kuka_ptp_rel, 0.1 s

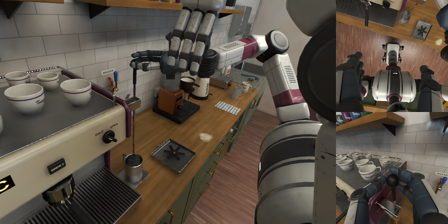R joints 147 37 53 115 37 36 10, 623 -88 579, 92 36 -13, 37 -93 1, 27, tips 0 -21 145, 23 4 145, 0 23 146, -23 14 146. L joints 163 -2 46 51 -12 -115 129, 387 42 676, 0 0 -100, 0 -100 0, 126, tips 0 76 145, 23 -74 147, 0 -74 147, -23 -74 147. Torso joints 342. Camera 276 436 774, 32 -79 -52, -90 -43 11

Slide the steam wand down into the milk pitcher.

R: PTP_REL {A1 -0.99, A2 0.37, A3 0.24, A4 0.77, A5 -1.57, A6 0.82, A7 0.80}
R: GRIP(10.9)
R: SET_thumb({thumb_x 0.0, thumb_y 2.7, thumb_z -0.8})
R: SET_index({index_x 0.0, index_y -1.6, index_z -0.6})
R: SET_middle({middle_x 0.0, middle_y -2.3, middle_z -0.4})
R: SET_ring({ring_x 0.0, ring_y -1.1, ring_z -0.4})
L: PTP_REL {A1 0.07, A2 0.06, A3 0.01, A4 0.10, A5 0.01, A6 0.02, A7 0.01}
